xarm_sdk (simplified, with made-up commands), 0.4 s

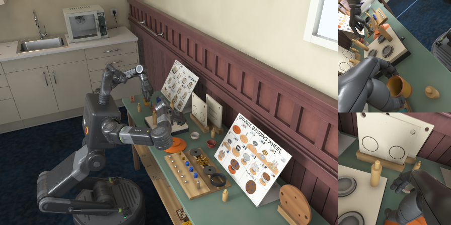R 510 -132 104, 4 33 -94, 99 -16 -2, 42, tips 15 18 124, 24 76 126, 7 75 126, -10 40 66, -21 39 59. L 433 264 111, 0 1 -100, 1 100 1, 42, tips 15 -18 124, 24 -74 125, 6 -75 125, -10 -41 60, -21 -40 54. Base. Camera -83 -1590 1120, 30 81 -51, 93 -37 -4
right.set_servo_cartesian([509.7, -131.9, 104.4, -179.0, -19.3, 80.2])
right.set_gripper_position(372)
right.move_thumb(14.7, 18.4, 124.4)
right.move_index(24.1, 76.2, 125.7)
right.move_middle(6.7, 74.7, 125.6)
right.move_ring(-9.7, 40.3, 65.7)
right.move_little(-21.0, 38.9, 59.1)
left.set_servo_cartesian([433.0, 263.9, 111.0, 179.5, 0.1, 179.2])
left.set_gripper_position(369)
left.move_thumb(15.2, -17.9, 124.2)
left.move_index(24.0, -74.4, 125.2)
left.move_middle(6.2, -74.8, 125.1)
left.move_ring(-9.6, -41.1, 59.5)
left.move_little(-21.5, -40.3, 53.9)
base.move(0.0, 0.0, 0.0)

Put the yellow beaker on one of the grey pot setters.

right.set_servo_cartesian([598.3, -192.5, 117.3, -177.5, -44.3, 84.2])
right.set_gripper_position(243)
right.move_thumb(15.7, 27.2, 123.5)
right.move_index(23.1, 67.8, 124.7)
right.move_middle(5.7, 66.6, 124.6)
right.move_ring(-9.8, 40.2, 65.2)
right.move_little(-20.7, 38.8, 59.2)
left.set_servo_cartesian([445.4, 159.3, 126.3, 179.7, 0.2, 181.0])
left.set_gripper_position(228)
left.move_thumb(16.3, -25.5, 123.1)
left.move_index(23.0, -71.4, 125.2)
left.move_middle(6.2, -71.8, 124.1)
left.move_ring(-9.6, -42.1, 59.0)
left.move_little(-21.5, -40.9, 53.7)
base.move(-0.1, 0.0, 0.0)
